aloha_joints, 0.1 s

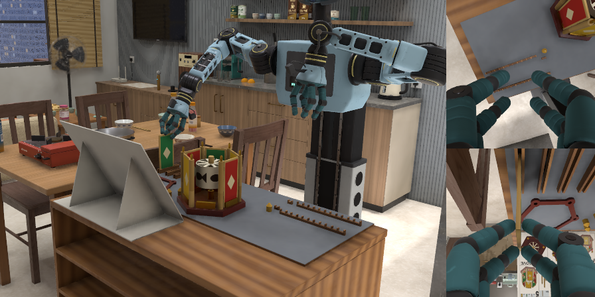R joints 60 119 -90 131 66 -28 -62, 366 -455 158, 56 0 -83, 1 100 0, 6, tips 18 -13 130, 19 9 131, -19 8 130, -19 -9 130. L joints 101 60 -79 124 98 -96 135, 408 185 334, 16 -6 -98, -35 -94 0, 24, tips 19 20 131, 19 -20 131, -19 -20 131, -19 20 131. Torso joints 791. Base. Camera 1582 962 590, -71 -66 -25, -68 73 2
[1.757, 1.042, -1.386, 2.162, 1.719, -1.677, 2.356, 0.21, 0.019, 0.020, 0.131, 0.019, -0.020, 0.131, -0.019, -0.020, 0.131, -0.019, 0.020, 0.131, 1.040, 2.070, -1.565, 2.283, 1.150, -0.495, -1.088, 0.05, 0.018, -0.013, 0.130, 0.019, 0.009, 0.131, -0.019, 0.008, 0.130, -0.019, -0.009, 0.130, 0.791, 0.000, 0.000, 0.000]

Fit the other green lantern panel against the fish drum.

[1.757, 1.042, -1.387, 2.162, 1.719, -1.677, 2.356, 0.21, 0.019, 0.019, 0.131, 0.019, -0.020, 0.131, -0.019, -0.020, 0.131, -0.019, 0.019, 0.131, 1.001, 1.973, -1.425, 2.212, 1.347, -0.734, -1.188, 0.22, 0.019, -0.021, 0.131, 0.019, 0.020, 0.131, -0.019, 0.018, 0.131, -0.019, -0.017, 0.130, 0.791, 0.000, 0.000, 0.000]
